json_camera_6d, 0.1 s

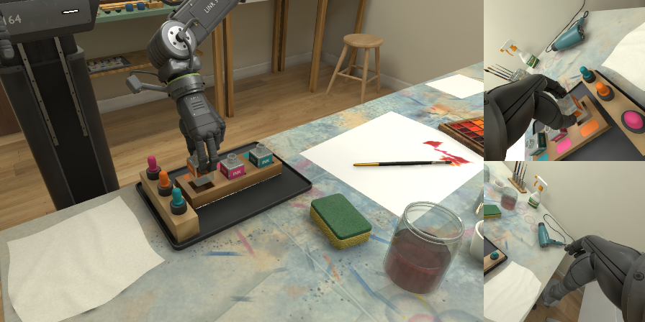R -251 -123 343, 0 82 58, 63 44 -63, 81, tips 13 -10 103, 18 89 104, 3 90 105, -11 90 102, -24 88 86. L -75 1 612, 2 82 58, -54 -48 69, 31, tips 12 -17 104, 20 -61 105, 5 -61 105, -8 -36 47, -18 -35 43. Base. Camera 442, -1 -82 -57
{"right": {"position": [-0.251, -0.123, 0.343], "rotation": [0.774, -0.367, 0.516, 0.633, 0.443, -0.635], "gripper": 0.081, "thumb": [0.013, -0.010, 0.103], "index": [0.018, 0.089, 0.104], "middle": [0.003, 0.090, 0.105], "ring": [-0.011, 0.090, 0.102], "little": [-0.024, 0.088, 0.086]}, "left": {"position": [-0.075, 0.001, 0.612], "rotation": [-0.840, 0.323, -0.436, -0.542, -0.477, 0.691], "gripper": 0.031, "thumb": [0.012, -0.017, 0.104], "index": [0.020, -0.061, 0.105], "middle": [0.005, -0.061, 0.105], "ring": [-0.008, -0.036, 0.047], "little": [-0.018, -0.035, 0.043]}, "base": [0.000, 0.000, 0.000]}

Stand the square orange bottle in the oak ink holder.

{"right": {"position": [-0.251, -0.123, 0.343], "rotation": [0.774, -0.367, 0.516, 0.633, 0.443, -0.635], "gripper": 0.081, "thumb": [0.013, -0.010, 0.103], "index": [0.018, 0.089, 0.104], "middle": [0.003, 0.090, 0.105], "ring": [-0.011, 0.090, 0.102], "little": [-0.024, 0.088, 0.086]}, "left": {"position": [-0.075, 0.009, 0.616], "rotation": [-0.840, 0.318, -0.440, -0.542, -0.482, 0.688], "gripper": 0.016, "thumb": [0.014, -0.035, 0.100], "index": [0.019, -0.051, 0.103], "middle": [0.005, -0.052, 0.102], "ring": [-0.008, -0.036, 0.047], "little": [-0.018, -0.035, 0.043]}, "base": [0.000, 0.000, 0.000]}
